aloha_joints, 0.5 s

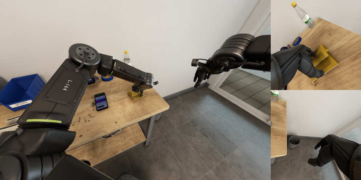R joints 135 31 -125 102 -90 58 -111, 565 -115 234, 0 1 -100, 100 0 0, 23, tips 13 15 105, 13 63 106, 5 36 62, -8 34 55, -18 33 50. L joints 109 24 -130 92 73 -75 122, 588 180 41, 0 0 -100, -64 -77 0, 32, tips 13 -10 105, 12 -73 104, 5 -37 62, -8 -34 55, -18 -33 50. Torso joints 721. Camera 133 30 499, 70 27 -67, 36 -93 0
[1.910, 0.411, -2.266, 1.607, 1.271, -1.308, 2.125, 0.40, 0.013, -0.010, 0.105, 0.012, -0.073, 0.104, 0.005, -0.037, 0.062, -0.008, -0.034, 0.055, -0.018, -0.033, 0.050, 2.349, 0.543, -2.180, 1.773, -1.564, 1.015, -1.944, 0.28, 0.013, 0.015, 0.105, 0.013, 0.063, 0.106, 0.005, 0.036, 0.062, -0.008, 0.034, 0.055, -0.018, 0.033, 0.050, 0.721]

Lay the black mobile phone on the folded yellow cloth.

[1.930, 0.398, -2.286, 1.614, 1.291, -1.298, 2.133, 0.37, 0.013, -0.010, 0.105, 0.012, -0.068, 0.105, 0.005, -0.037, 0.062, -0.008, -0.034, 0.055, -0.017, -0.033, 0.050, 2.347, 0.544, -2.181, 1.774, -1.566, 1.014, -1.942, 0.28, 0.013, 0.015, 0.105, 0.013, 0.063, 0.106, 0.005, 0.037, 0.063, -0.008, 0.034, 0.055, -0.018, 0.033, 0.050, 0.722]
